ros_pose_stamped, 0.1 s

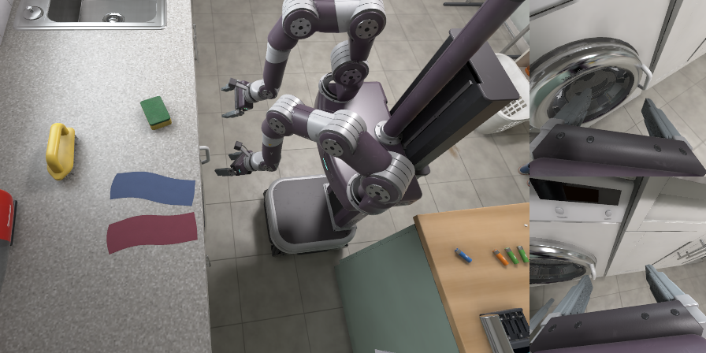R 424 -293 781, 64 -30 -71, -6 -94 35, 94. L 443 -98 643, 68 -32 -66, -60 -76 -25, 90. Camera 480 444 1717, -16 -40 -90, -98 14 11
right_pose: {position: {x: 0.4239, y: -0.2930, z: 0.7808}, orientation: {x: 0.924, y: 0.034, z: 0.340, w: 0.175}}
right_gripper: {position: 0.0940}
left_pose: {position: {x: 0.4430, y: -0.0981, z: 0.6434}, orientation: {x: 0.842, y: -0.344, z: 0.414, w: 0.021}}
left_gripper: {position: 0.0895}

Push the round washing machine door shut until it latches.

right_pose: {position: {x: 0.4237, y: -0.2927, z: 0.7809}, orientation: {x: 0.924, y: 0.034, z: 0.339, w: 0.175}}
left_pose: {position: {x: 0.4044, y: -0.0730, z: 0.6531}, orientation: {x: 0.865, y: -0.354, z: 0.355, w: 0.018}}
left_gripper: {position: 0.0940}
